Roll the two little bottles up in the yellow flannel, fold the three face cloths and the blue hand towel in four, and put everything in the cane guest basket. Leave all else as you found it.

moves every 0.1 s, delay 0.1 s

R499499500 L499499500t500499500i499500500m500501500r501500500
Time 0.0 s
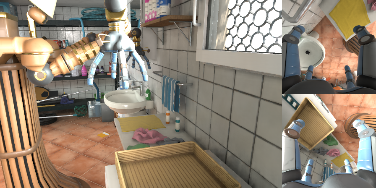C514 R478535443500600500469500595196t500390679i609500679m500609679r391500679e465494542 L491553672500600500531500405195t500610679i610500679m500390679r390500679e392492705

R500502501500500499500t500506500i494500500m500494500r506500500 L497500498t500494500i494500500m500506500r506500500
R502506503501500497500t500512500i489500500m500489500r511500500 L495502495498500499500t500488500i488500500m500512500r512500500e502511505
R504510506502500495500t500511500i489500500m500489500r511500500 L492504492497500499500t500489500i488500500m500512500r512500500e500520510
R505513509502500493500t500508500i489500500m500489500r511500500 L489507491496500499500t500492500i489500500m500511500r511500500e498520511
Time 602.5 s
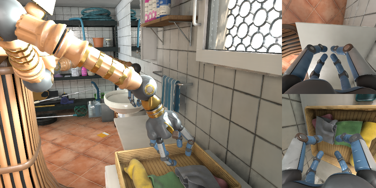C514 R532598416540591513417530548067t500457679i543500679m500543679r457500679e415485379 L490619630500600500546500589023t500521679i521500679m499479679r479500679e402532685

Re504503500
hold
R499499501
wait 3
R498499500
hold
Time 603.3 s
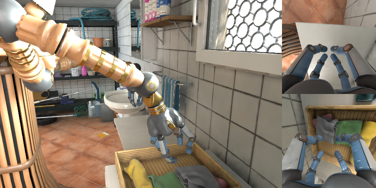C514 R532597416540591513417530548067t500457679i543500679m500543679r457500679e415485379 L490619630500600500546500589023t500521679i521500679m499479679r479500679e402532685

R498499501
hold
hold
R499497508t500498500i502500500m500503500r497500500e504505498 L499497500500499499500t500504500i504500500m501496499r496500500
R499494516e504510496 L499493500500497499500t500509500i510500500m501491499r490500500
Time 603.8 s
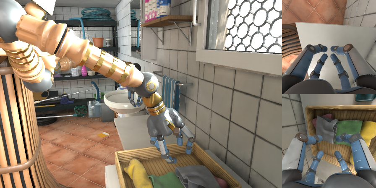C514 R532597416540591513417530548067t500457679i543500679m500543679r457500679e415485379 L490619629500600500545500589023t500521679i521500679m500479679r479500679e402532685

R499491524i502500500m500502500e505512495 L499489500500495498500t500514500i515500500m500485500r485500500
R498489531500501500500e508515495 L499486499500494498500t500516500i518500500m500483500r483500500
R499486537e511521493 L500484498500493497500t500516500i517500500m500483501r483500501
R499485541e514528492 L501483498500492497500
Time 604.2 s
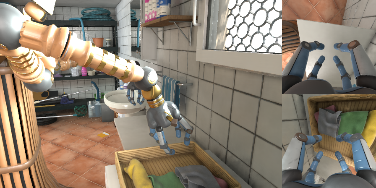C514 R532593430540591512418530548072t500455679i545500679m500546679r454500679e417492376 L490613629504600500537498593061t500541679i540500679m500460678r460500679e400528685

R500485542500501500500e519533493 L502481497500492497500t500505500
R500485542e523528498 L502480496500492497500m500498500r498500500
R500485541500501500500e526524502 L502480496500492497500
R499485542e528511508 L503480497500492497500
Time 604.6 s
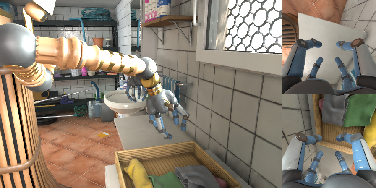C514 R533587446540591512418530549072t500455679i545500679m500546679r454500679e422502374 L491606627508600501526497596071t500546679i546500679m500454679r454500679e400525685

R500484542500501500500e528496514 L503480496500492497500
R500483542e528491517 L503480496500492497500
R499483542e530506514 L503479495500491497500
R499483541500501500500e531507515 L504478495500491497500
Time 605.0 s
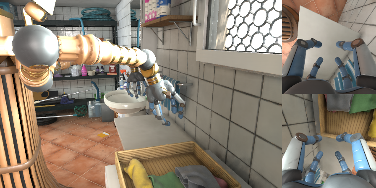C514 R533580464540591511419530551072t500455679i545500679m500546679r454500679e433502379 L494597625512599503513496599071t500546679i546500679m500455679r454500679e400520684

R500484540e530496520 L505478494499490497500
R500482541e529492523 L506477494498489496500
R499481542e532506521 L506476494498488495500
R499480542e532507522 L507475493498488496500
